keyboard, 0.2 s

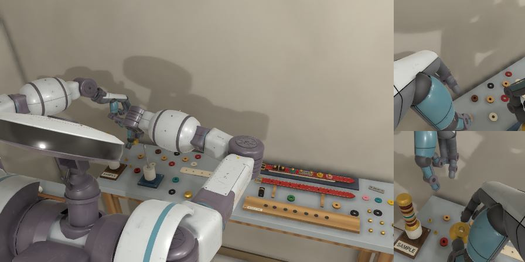R -340 890 1236, -36 93 8, 28 2 96, 23, tips 25 28 134, 25 87 135, 9 56 79. L -386 852 1364, 24 96 -15, -52 -1 -86, 29, tips 21 -24 153, 22 -92 155, 9 -54 93. Camera 1934, -4 57 82, 100 7 0

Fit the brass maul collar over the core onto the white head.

R> d39 s8 x15 L> x1
